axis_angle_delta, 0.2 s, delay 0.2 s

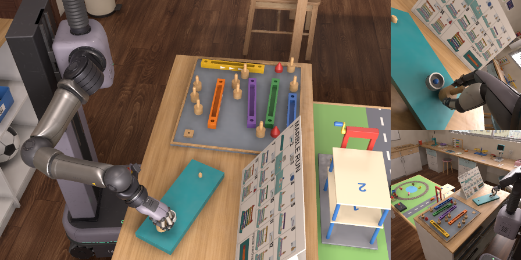R 304 -574 879, 0 1 -100, 93 -37 0, 24, tips 15 21 105, 18 60 106, 3 56 106, -9 34 56. Base. Camera 422 -1283 1961, -1 70 -71, 100 -3 -3

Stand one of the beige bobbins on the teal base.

position: 0.1 0.0 -0.8; gripper: 0.9; thumb: 0.1 1.8 -0.5; index: 0.0 -0.8 -0.1; middle: 0.1 -0.8 -0.3
base: 0.0 0.0 0.0
